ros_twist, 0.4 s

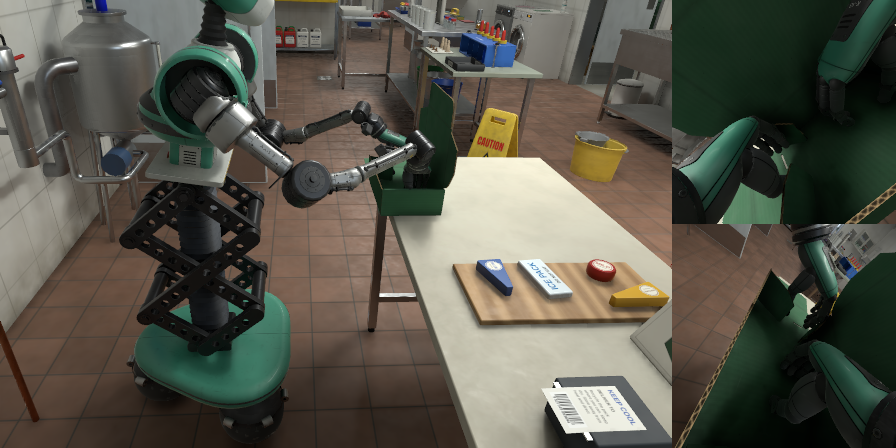R 582 -32 797, 2 0 -100, 23 97 0, 43, tips 15 21 123, 21 80 125, 4 77 125, -13 80 122, -28 81 109. L 590 118 818, 18 -4 -98, -97 18 -19, 40, tips 15 -19 125, 21 -74 126, 4 -74 125, -12 -75 121, -28 -76 109. Base. Camera 249 -1263 1402, 9 87 -49, 100 -8 3

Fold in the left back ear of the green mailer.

right_twist: {linear: {x: 0.000, y: 0.000, z: 0.000}, angular: {x: 0.00, y: 0.00, z: 0.00}}
right_gripper: {position: 0.047}
right_thumb: {thumb_x: 0.000, thumb_y: 0.000, thumb_z: 0.000}
right_index: {index_x: 0.000, index_y: 0.000, index_z: 0.000}
right_middle: {middle_x: 0.000, middle_y: 0.000, middle_z: 0.000}
right_ring: {ring_x: 0.000, ring_y: 0.000, ring_z: 0.000}
right_little: {little_x: 0.000, little_y: 0.000, little_z: 0.000}
left_twist: {linear: {x: 0.020, y: -0.021, z: -0.001}, angular: {x: 0.01, y: 0.01, z: 0.09}}
left_gripper: {position: 0.040}
left_thumb: {thumb_x: 0.000, thumb_y: 0.000, thumb_z: 0.000}
left_index: {index_x: 0.000, index_y: 0.000, index_z: 0.000}
left_middle: {middle_x: 0.000, middle_y: 0.000, middle_z: 0.000}
left_ring: {ring_x: 0.000, ring_y: 0.000, ring_z: 0.000}
left_little: {little_x: 0.000, little_y: 0.000, little_z: 0.000}
cmd_vel: {linear: {x: 0.000, y: 0.000}, angular: {z: 0.000}}
